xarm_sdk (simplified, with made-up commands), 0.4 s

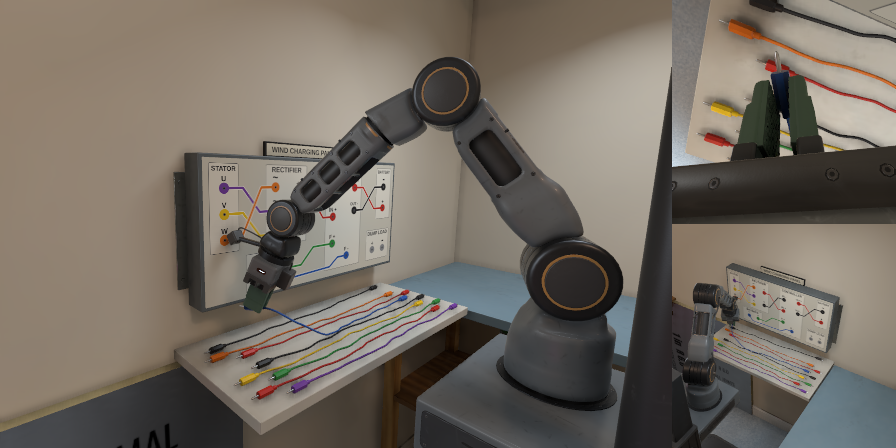R 541 210 113, 35 18 -92, 50 -86 2, 12. Base. Camera -62 615 378, 69 -71 -15, -72 -70 3
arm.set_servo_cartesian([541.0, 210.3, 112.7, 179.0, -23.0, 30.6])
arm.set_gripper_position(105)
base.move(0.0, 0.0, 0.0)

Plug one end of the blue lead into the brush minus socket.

arm.set_servo_cartesian([551.0, 178.1, 133.2, 179.2, -24.2, 12.4])
arm.set_gripper_position(0)
